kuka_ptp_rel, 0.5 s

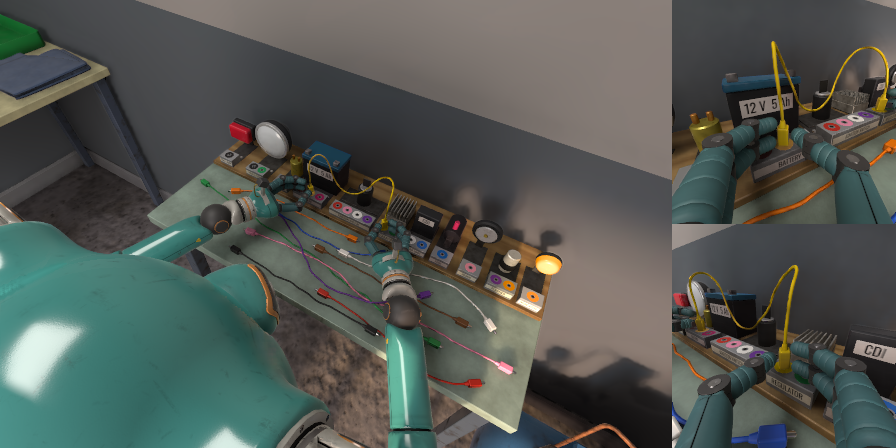R joints 18 21 -22 98 -144 12 -109, 559 -80 60, 84 53 -9, 54 -84 9, 15, tips 0 -17 145, 12 15 146, -12 16 146. L joints 14 26 -17 101 -143 12 -106, 559 159 63, 89 -44 -10, -45 -89 -9, 15, tips 0 17 145, 12 -16 147, -12 -16 147. Torso joints 475. Base. Camera 12 -221 729, 57 29 -77, 50 -86 5

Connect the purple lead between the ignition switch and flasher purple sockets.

R: PTP_REL {A1 -8.15, A2 2.19, A3 4.37, A4 17.55, A5 -7.70, A6 16.92, A7 -0.54}
R: GRIP(20.5)
R: SET_thumb({thumb_x 0.0, thumb_y -1.7, thumb_z -0.5})
R: SET_index({index_x 0.0, index_y 1.0, index_z -0.2})
R: SET_middle({middle_x 0.0, middle_y 1.4, middle_z 0.0})
L: PTP_REL {A1 -8.94, A2 2.11, A3 6.92, A4 17.47, A5 -2.97, A6 17.73, A7 3.35}
L: GRIP(20.3)
L: SET_thumb({thumb_x 0.0, thumb_y 0.9, thumb_z -0.1})
L: SET_index({index_x 0.0, index_y -1.4, index_z -0.2})
L: SET_middle({middle_x 0.0, middle_y -1.6, middle_z -0.2})
